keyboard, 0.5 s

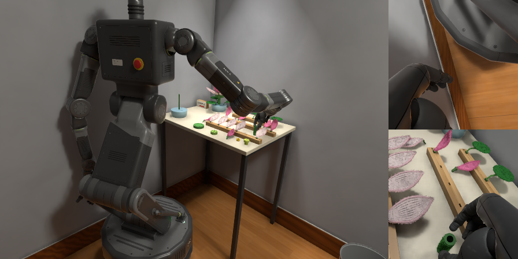R 354 444 1208, -31 95 -2, -4 1 100, 19, tips 15 23 124, 15 70 125, 7 44 74, -10 40 66, -21 39 60. L -562 840 1039, -33 73 -59, -24 -67 -70, 96, tips 15 12 123, 21 -106 124, 4 -106 125, -13 -107 122, -28 -104 102. Base. Camera 1256, 1 36 93, 100 -3 0

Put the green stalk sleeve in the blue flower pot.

R> f1 x7 thumb 0 5 0 index 0 -5 0
